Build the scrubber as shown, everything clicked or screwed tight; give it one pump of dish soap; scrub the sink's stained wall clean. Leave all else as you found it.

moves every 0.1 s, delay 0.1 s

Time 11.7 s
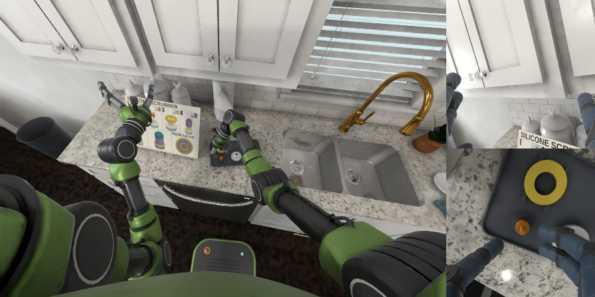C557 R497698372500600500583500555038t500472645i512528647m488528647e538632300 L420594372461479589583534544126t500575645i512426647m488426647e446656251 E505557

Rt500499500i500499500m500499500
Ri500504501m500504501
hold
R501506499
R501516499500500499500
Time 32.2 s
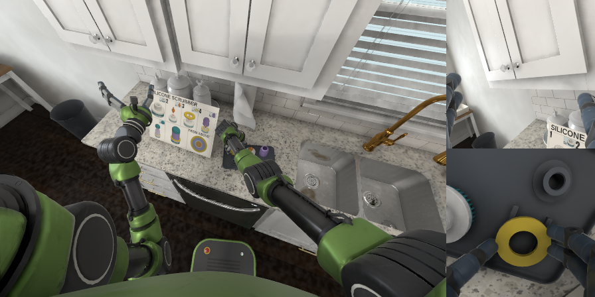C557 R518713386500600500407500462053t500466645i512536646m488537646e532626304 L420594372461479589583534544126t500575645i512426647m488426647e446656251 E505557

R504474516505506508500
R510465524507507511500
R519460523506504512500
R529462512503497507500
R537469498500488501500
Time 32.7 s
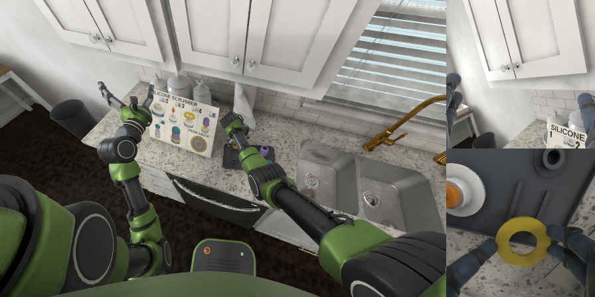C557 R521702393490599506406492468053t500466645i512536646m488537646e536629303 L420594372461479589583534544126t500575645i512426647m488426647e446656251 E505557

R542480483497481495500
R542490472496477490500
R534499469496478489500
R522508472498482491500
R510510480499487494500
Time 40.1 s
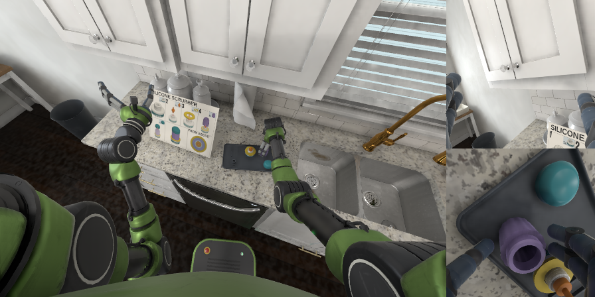C557 R559709384488598482445478419059t500461645i512537647m488538647e556639294 L420594372461479589583534544126t500575645i512426647m488426647e446656251 E505557

Rt500505500i500495500m500495500
Rt500505500i500495500m500495500
Rt500505500i500495500m500495500
Rt500505500i500495500m500495500
Rt500500501i500495500m500495500
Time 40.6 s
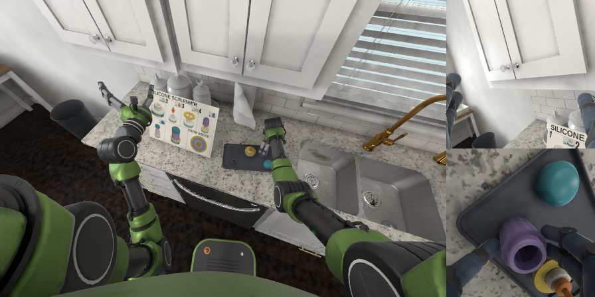C557 R559709384488598482445478419044t500469645i512530647m488531647e556639294 L420594372461479589583534544126t500575645i512426647m488426647e446656251 E505557

Rt500506499i500496499m500495499
Rt500519494i500486496m500486496
Rt500532487i500478493m500477493
Rt500534485i500475491m500475491
Ri500474491m500473491
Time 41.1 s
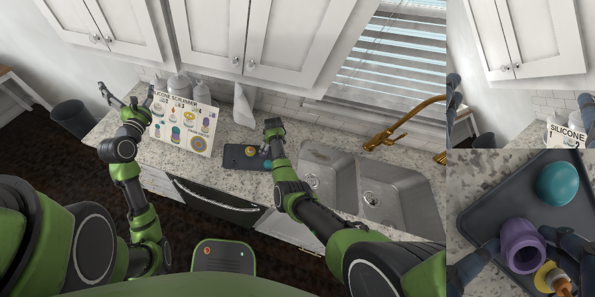C557 R559709384488598482445478419039t500472645i512527646m488528646e556639294 L420594372461479589583534544126t500575645i512426647m488426647e446656251 E505557

R500497499
R500495499
R500493499
R500490500501498499500
R498478505506490496500
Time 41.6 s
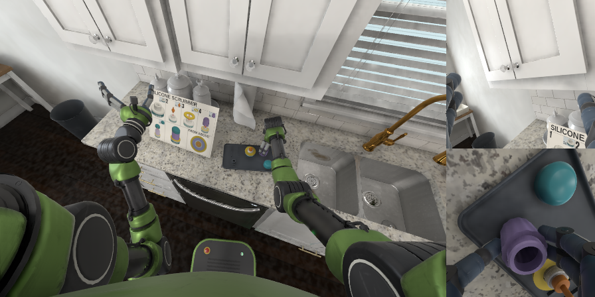C557 R559708384488598482445478419038t500473644i512527646m488528646e556639294 L420594372461479589583534544126t500575645i512426647m488426647e446656251 E505557

R495465510512481493500
R489455513515475490500
R482450512514474489500
R473453508509476490500
R464461504502480493500
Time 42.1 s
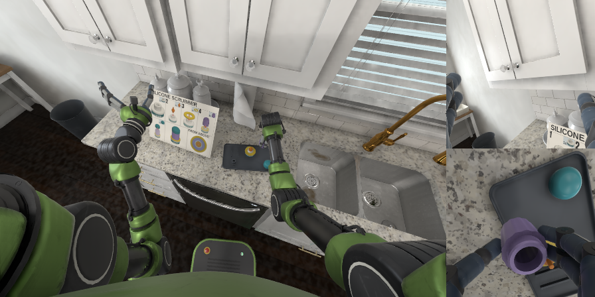C557 R555692389502600497469498405038t500473644i512527646m488528646e554642288 L420594372461479589583534545126t500575645i512426647m488426647e446656251 E505557

R458478496491488499500
R458496490483495505500
R470510485482501509500
R484516484487504510500
R496513488493504507500
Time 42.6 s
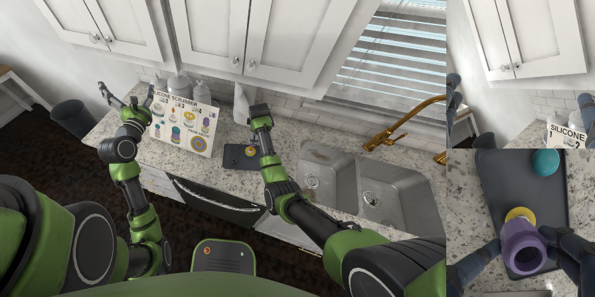C557 R540687386501598483482483403038t500473644i512527646m488528646e549639293 L420594372461479589583534544126t500575645i512426647m488426647e446656251 E505557

R500507492497502504500
hold
hold
hold
hold
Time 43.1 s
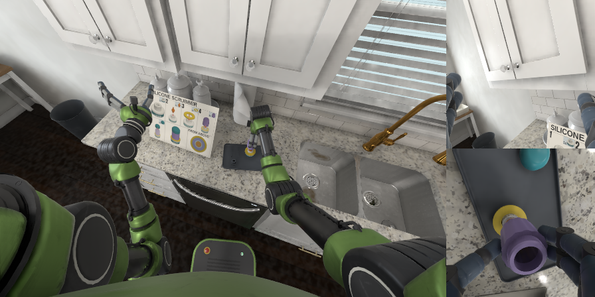C557 R539690384496598479481478404038t500473644i512527646m488528646e549639294 L420594372461479589583534544126t500575645i512426647m488426647e446656251 E505557

hold
hold
R501500499 L501496498
Re500491501 L501491498e500492501
Re500485501 L500486498e500486501
Re500481501 L500482499e500481500
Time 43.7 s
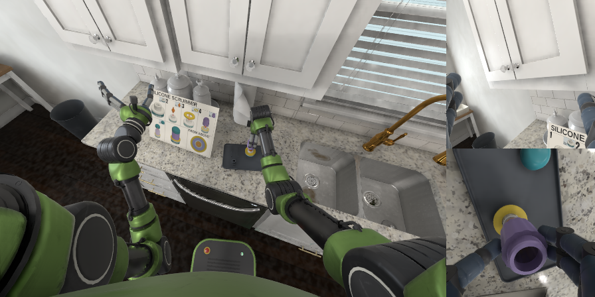C557 R539691384496598479481478404038t500473644i512527646m488528646e549639293 L420594372461479589583534544126t500575645i512426647m488426647e446656251 E505557

Re500481501 L500482498e500482500
R500499498e500484501 L501484498e500484501
Re500488501 L501489498e500489501
hold
hold
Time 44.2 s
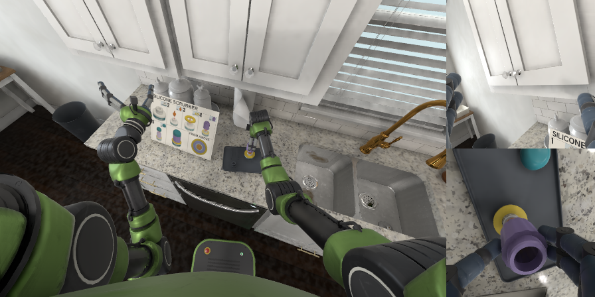C557 R539697384496598478481478404038t500473644i512527646m488528646e549639293 L420594372461479589583534544126t500575645i512426647m488426647e446656251 E505557

hold
R502505500501500501500
R503511500502500501500
R503517499
R502519499
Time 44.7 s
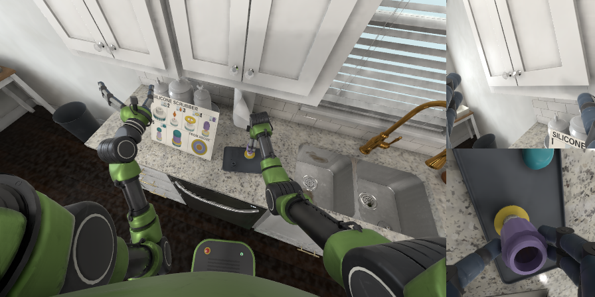C557 R540700384495598480481479404038t500473644i512527646m488528646e550639293 L420594372461479589583534544126t500575645i512426647m488426647e446656251 E505557

R501517499
R501513499
R500510499 L500499499
R500508499t500531487m500472490
R500508499
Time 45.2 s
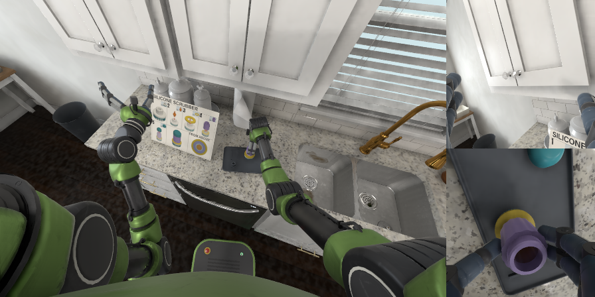C557 R540707384495598480481479404038t500473644i512527646m488528646e550639293 L420594372461479589583534544126t500575645i512426647m488426647e446656251 E505557

R500506499
R501504499
hold
R501504499
hold
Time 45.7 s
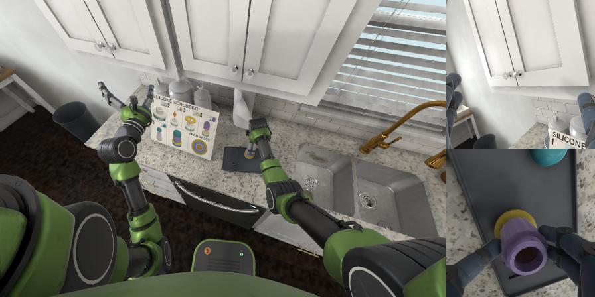C557 R540709385495598480481480404038t500473644i512527646m488528646e550639294 L420594373461479589583534544126t500575645i512426647m488426647e446656252 E505557

hold
hold
R501504498500513500500
R502505498500527500500
R502506497500543500500
R502506497500554500500
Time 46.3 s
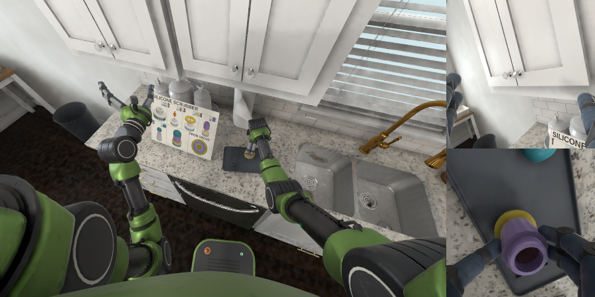C557 R540709385491598481464479409038t500473644i512527646m488528646e550639295 L420594373461479589583534544126t500575645i512426647m488426647e446656252 E505557

R502505496500561500500
R501505496500564500500
R501505496500565499500
R500505496500565499500
R500505496499565499500
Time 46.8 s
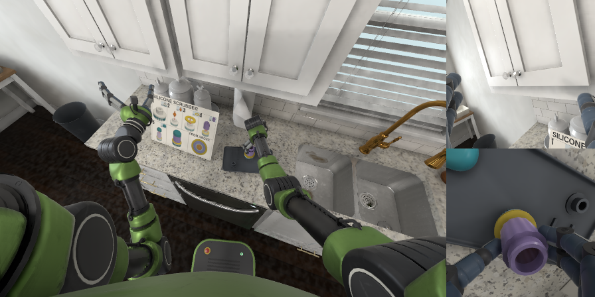C557 R540709385479598496407479470038t500473644i512527646m488528646e548637297 L420594373461479589583534544126t500575645i512426647m488426647e446656252 E505557

R499505497499565500500
R499505497499565500500
R499505497499565500500
R498505498499565500500
R498505498499565500500
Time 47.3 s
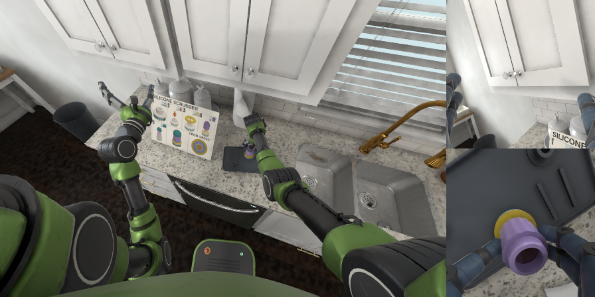C557 R540709384484598515422479558038t500473644i512527646m488528646e547632303 L420594373461479589583534545126t500575645i512426647m488426647e446656252 E505557

R498505499499565501500
R499505499499565501500
R499505500499565501500
R499505500500565501500
R499505501500566501500
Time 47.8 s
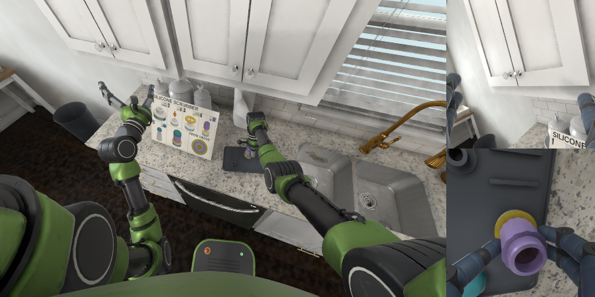C557 R539709385502598521502479598038t500473644i512527646m488528646e548628308 L420594373461479589583534544126t500575645i512426647m488426647e446656252 E505557

R500505501500566501500
R500505501500565501500
R501505501500565501500
R501505501500565501500
R502505501500565501500
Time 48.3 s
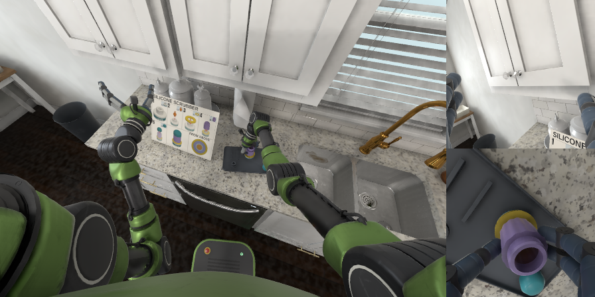C557 R539709385518598510580479556038t500473644i512527646m488528646e550629306 L420594373461479589583534544126t500575645i512426647m488426647e446656252 E505557

R502505501501565501500
R503505500501565501500
R503505500501565500500
R503506500500565500500
R504506499500565500500
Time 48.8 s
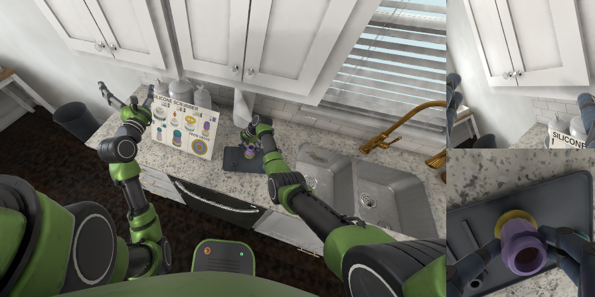C557 R539709386519598492592479467038t500473644i512527646m488528646e552634300 L420594373461479589583534544126t500575645i512426647m488426647e446656252 E505557

R504505499501564501500
R503505498501555501500
R503505498501543500500
R502505498500526500500
hold
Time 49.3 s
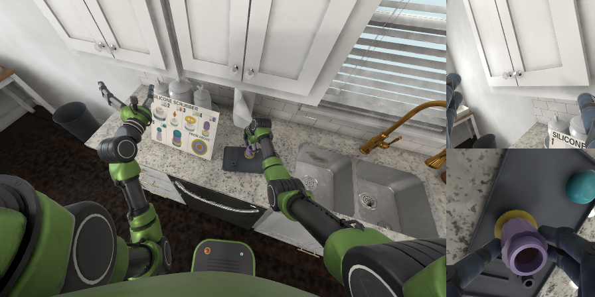C557 R540709386507598481541480411037t500473644i512527646m488528646e551638296 L420594373461479589583534544126t500575645i512426647m488426647e446656252 E505557

hold
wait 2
R501503498t500523492i500480494m500478493
R501500497t500508498i500493498m500492498
R501499497t500499500i500501500m500501500
R501498498500498500500t500498500i500502500m500502500
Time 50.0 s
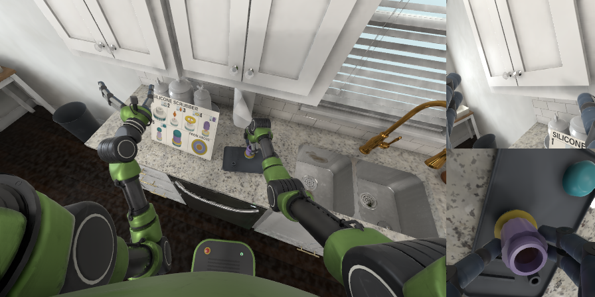C557 R540709386506598480535480408038t500472644i512527646m488529646e551638295 L420594373461479589583534544126t500575645i512426647m488426647e446656252 E505557

R500498498500486500500t500498500i500503500m500503500
R499498498500471500500t500497500i500504500m500504500
R499498497500453500500t500492500i500508500m500507500
R498499497500440500500t500491501
R498499498501432500500t500491501
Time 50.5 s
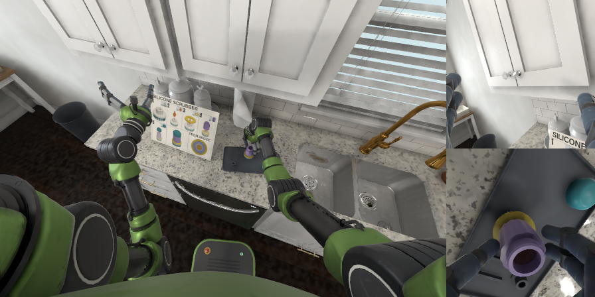C557 R539709385511598482559479422049t500467644i512533646m488534646e551638295 L420594372461479589583534544126t500575645i512426647m488426647e446656251 E505557

R498499498501429501500t500497501i500502501
R499499498500428501500t500501500
R499499497500428501500t500502500
R499499497500428501500
R499499496500428501500
